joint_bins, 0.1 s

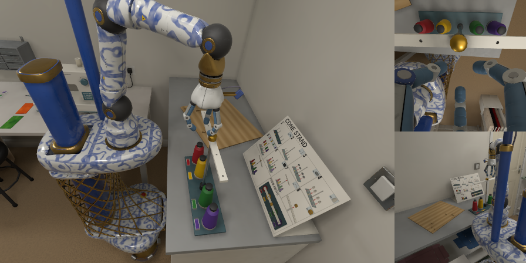R joints 20 3 -15 93 1 84 80, 374 -214 1222, 1 1 -100, -44 -90 -1, 43, tips 0 -30 147, 26 14 146, -26 15 147. Torso joints 578. Base. Camera 274 -671 1603, 13 74 -66, 99 -10 9

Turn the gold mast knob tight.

131 119 125 134 126 131 123 78 128 128 128 128 128 128 128 128 128 128 128 128 128
